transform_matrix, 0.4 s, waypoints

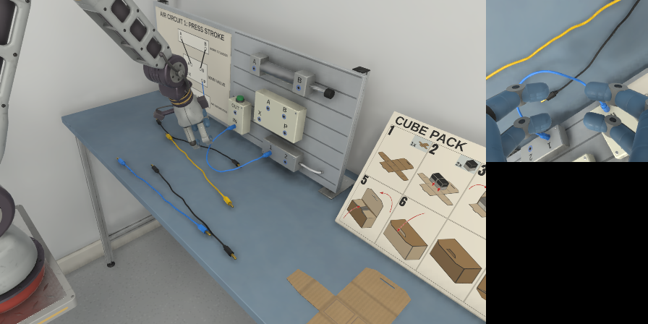R 868 83 105, 45 6 -89, 49 81 30, 34, tips 19 -25 131, 18 25 131, -18 25 130, -18 -25 131. Base. Camera 333 -640 635, 57 59 -57, 74 -67 5
matrix: -0.743 0.494 0.451 0.868 0.577 0.815 0.057 0.083 -0.339 0.303 -0.891 0.105; gripper: 0.034; thumb: 0.019 -0.025 0.131; index: 0.018 0.025 0.131; middle: -0.018 0.025 0.130; ring: -0.018 -0.025 0.131
base: 0.000 0.000 0.000

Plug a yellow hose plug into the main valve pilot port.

matrix: -0.457 0.790 0.407 0.837 0.869 0.495 0.017 0.040 -0.188 0.362 -0.913 0.099; index: 0.018 0.026 0.131; middle: -0.018 0.025 0.131; ring: -0.018 -0.026 0.131
